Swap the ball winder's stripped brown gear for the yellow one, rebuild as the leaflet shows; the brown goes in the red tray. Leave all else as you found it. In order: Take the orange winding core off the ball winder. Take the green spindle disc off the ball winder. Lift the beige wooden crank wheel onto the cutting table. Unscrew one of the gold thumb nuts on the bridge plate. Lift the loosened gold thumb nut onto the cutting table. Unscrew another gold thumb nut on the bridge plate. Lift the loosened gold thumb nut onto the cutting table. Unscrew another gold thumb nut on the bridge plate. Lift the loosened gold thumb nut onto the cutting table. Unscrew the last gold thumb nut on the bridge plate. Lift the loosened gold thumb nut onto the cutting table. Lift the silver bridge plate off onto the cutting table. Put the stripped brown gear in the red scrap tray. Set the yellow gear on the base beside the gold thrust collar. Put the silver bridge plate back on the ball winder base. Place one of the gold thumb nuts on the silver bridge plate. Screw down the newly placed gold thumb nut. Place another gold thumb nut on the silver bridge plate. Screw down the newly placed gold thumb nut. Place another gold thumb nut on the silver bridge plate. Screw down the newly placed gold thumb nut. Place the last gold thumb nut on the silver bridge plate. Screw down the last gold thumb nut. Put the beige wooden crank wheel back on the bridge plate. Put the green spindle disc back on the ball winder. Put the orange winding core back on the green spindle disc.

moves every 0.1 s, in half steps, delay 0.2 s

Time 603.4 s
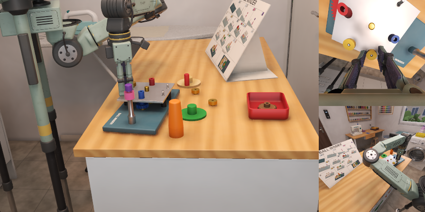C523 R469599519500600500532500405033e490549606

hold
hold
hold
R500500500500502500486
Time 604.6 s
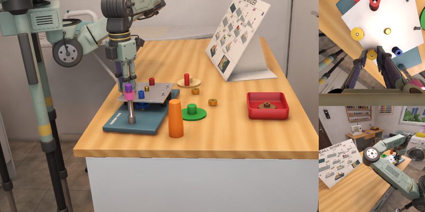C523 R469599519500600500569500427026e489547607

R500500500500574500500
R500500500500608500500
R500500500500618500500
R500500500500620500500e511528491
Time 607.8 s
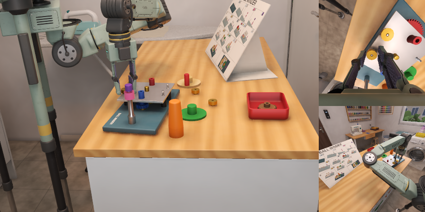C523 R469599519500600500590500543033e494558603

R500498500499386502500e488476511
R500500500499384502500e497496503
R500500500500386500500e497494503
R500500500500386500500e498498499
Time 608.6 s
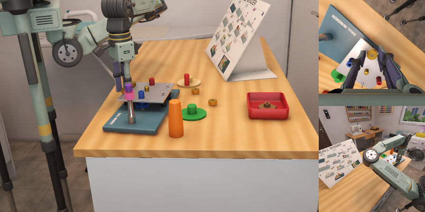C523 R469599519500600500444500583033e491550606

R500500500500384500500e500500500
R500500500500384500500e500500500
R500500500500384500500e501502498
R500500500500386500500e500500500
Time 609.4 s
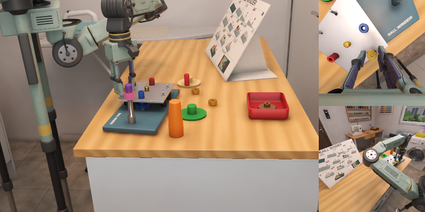C523 R469599519500600500425500433033e491550606

R500500500500386500500e500498500
R500500500500384500500e500500500
R500500500500384500500e496494502
R500500500500408500486e499496502
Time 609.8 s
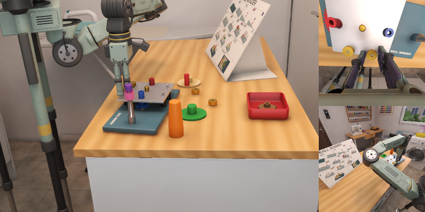C523 R469599519500600500500500400033e491549606

R500500500500456500500
hold
hold
hold
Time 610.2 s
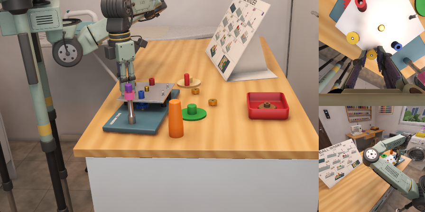C523 R469599519500600500551500414026e490549606

hold
R500500500500500500492
hold
R500500500500524500500
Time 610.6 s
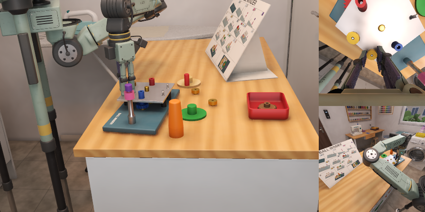C523 R469599519500600500550500414026e490549606

R500500500500568500500
R500500500500598500500e520548486
R500500500500610500500
R500500500500608500500e508522494
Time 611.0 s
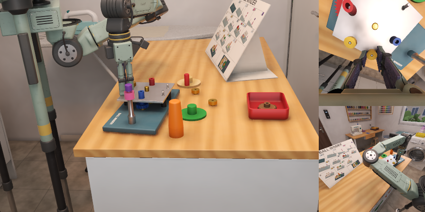C523 R469599519500600500520500402026e492551606

R500500500500610500500e504512495
R500500500500608500500e500500500
R500500500500610500500e498496499
R500500500500612500500e500498500
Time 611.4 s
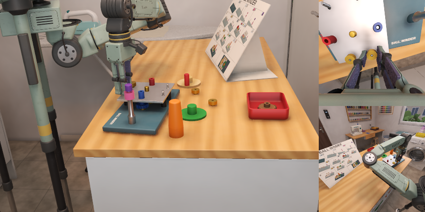C523 R469599519500600500444500417026e494558604

R500500500500610500500e501504498
R500500500500610500500e501504498
R500500500500610500500e497494500
R500500500500608500500e500500500
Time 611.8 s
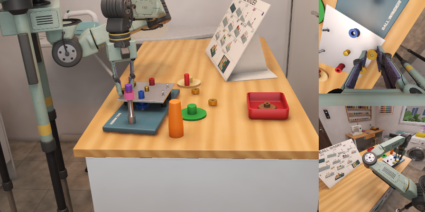C523 R469599519500600500401500485026e494558604

R500500500500610500500e500500500
R500500500500612500500e501504498
R500500500500608500500e499496502
R500500500500610500500e501504498
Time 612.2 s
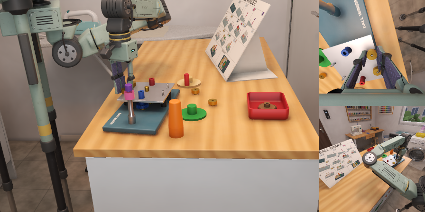C523 R469599519500600500421500561026e494558604

R500500500500608500500e500500500
R500500500500584500500
R500500500500540500500
R500500500500512500500
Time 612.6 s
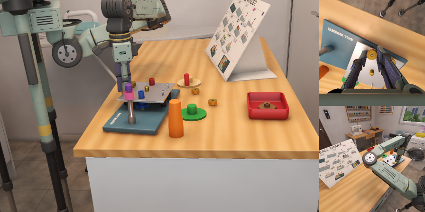C523 R469599519500600500487500599026e494558603

hold
hold
R500500500500518500500e497492503
R500500500500538500500e492478509
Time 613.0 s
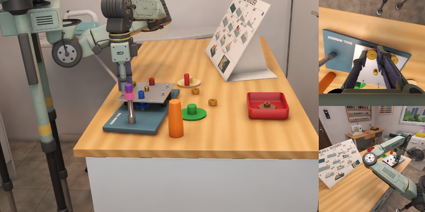C523 R469599519500600500498500600026e495559603

R500500500500546500500
R500500500500544500500
R500500500500544500500
R500500500500546500500e499496502
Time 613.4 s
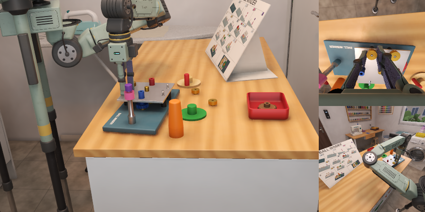C523 R469599519500600500524500597026e494557604

R500500500500546500500e493480508
R500500500500544500500
R500500500500534500500
R500500500500500500500
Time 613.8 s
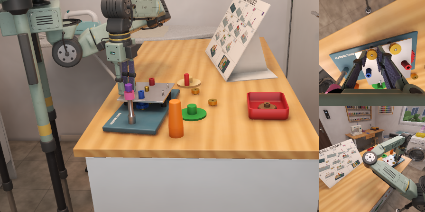C523 R469599519500600500554500584026e494557604

hold
hold
hold
hold
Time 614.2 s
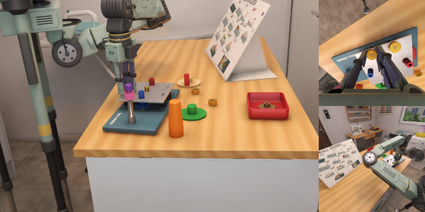C523 R469599519500600500558500582026e494558604

R500500500500498500512
hold
hold
hold
hold
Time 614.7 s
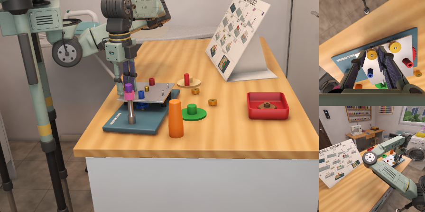C523 R469599519500600500557500582037e494557604

R500488500
R500470500
R517454499500480500500
R543446500500446500500
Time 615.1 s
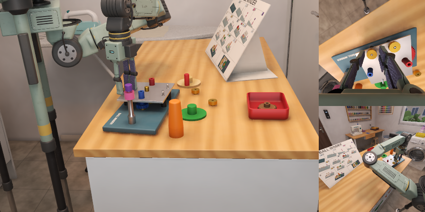C523 R469597519500600500557500582038e494557604

R571458500500420500500
R591486499500408500500
R606508499500400500500
R606516499500402500500
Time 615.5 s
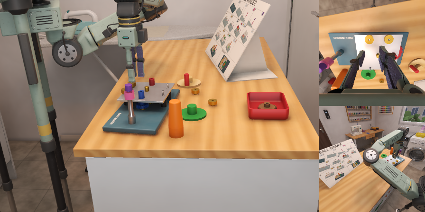C523 R479588519500600500517500599038e491550605

R609516502500400497500
R605516501500404497500e505506491
R608520500500402497500e512518484
R605528498501402498500e510514477
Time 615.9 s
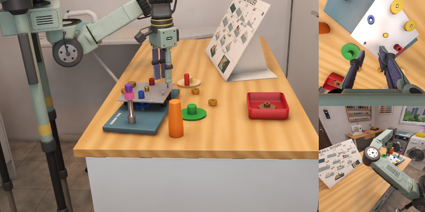C523 R502591519499600500447499585038e489546607

R601538499500400497500
R596548498500400497500
R581556498500410497500
R562562498500422497500
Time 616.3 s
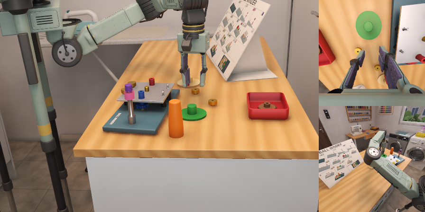C523 R524597519499600500404499527038e491549602

R537556500500446497500
R514542499
R501526498498496499500
R498514499
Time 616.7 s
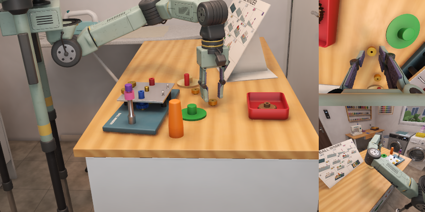C523 R536609519499600501403500478038e493553598

R500508500
R498506499
hold
hold
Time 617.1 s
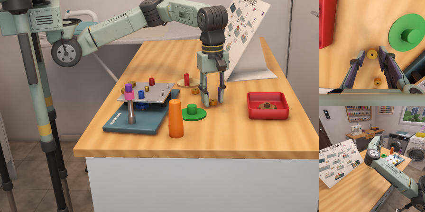C523 R536612518500600500403500477038e494555598

hold
hold
R500502500500500500481
hold
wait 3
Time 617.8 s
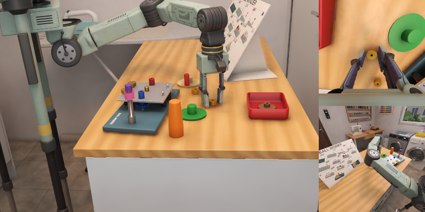C523 R536612518500600500403500478032e494555599

hold
R500500500500500500492
hold
R498496499500496500500
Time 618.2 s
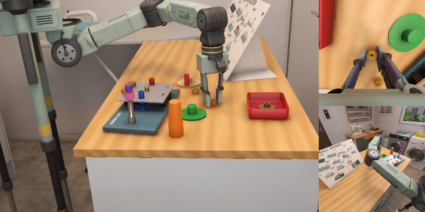C523 R536612518500600500403500478026e494555599

R497480500500470500500
R491462498500438500500
R470450495500412500500e493478499
R448446490500400500500e495488506
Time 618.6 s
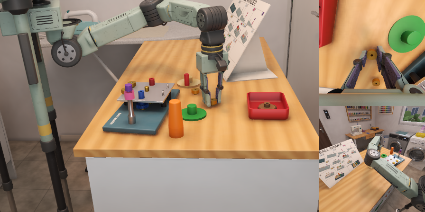C523 R536611518500600500405500469026e493554598

R438446489500394500500e492482506
R437444488502392501500e490478502
R437444488502392501500e490476499
R435448486502394501500e493484499
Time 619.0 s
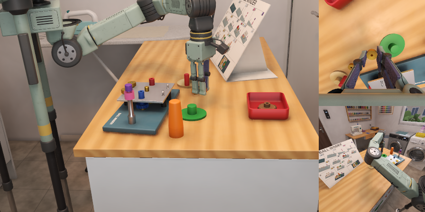C523 R526600517501600500448500415026e491550600

R432458487499396502500e489478501
R430470487499396502500e487476500
R430492487502396501500e492484501
R432514487502398501500e492484501
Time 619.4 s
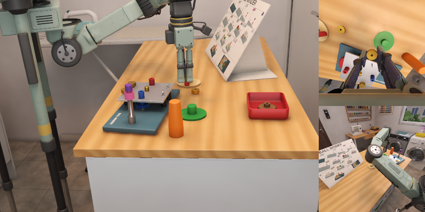C523 R512589514501600500523500403026e489545600

R453528491499420502500e497496503
R477528496499448502500e509518505
R493522499499472502500e513524500
R498514499
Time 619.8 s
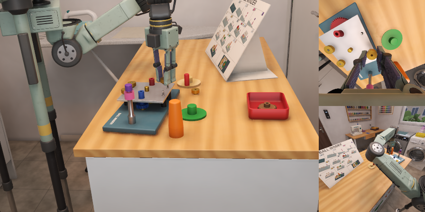C523 R499590512501600501580500441026e487541600

R500508500
hold
hold
R500500500
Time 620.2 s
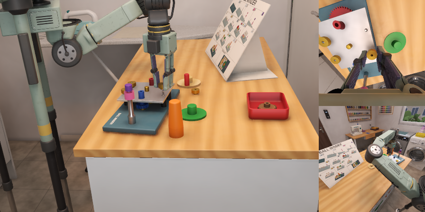C523 R498594511500600500587500451026e489545601

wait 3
R500500500
R500502500
R500506500
R500510500
R500510500
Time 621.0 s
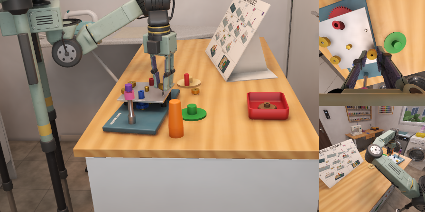C523 R498594511500600500587500451026e489545601

R500508500
R500508500
R500508500
R500510500
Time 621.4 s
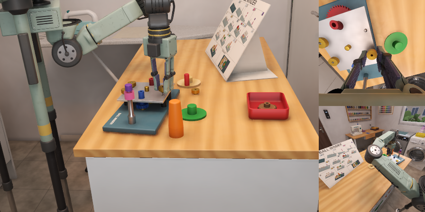C523 R498596511500600500587500451026e490546601

R500508500
hold
hold
R500502500500548500500
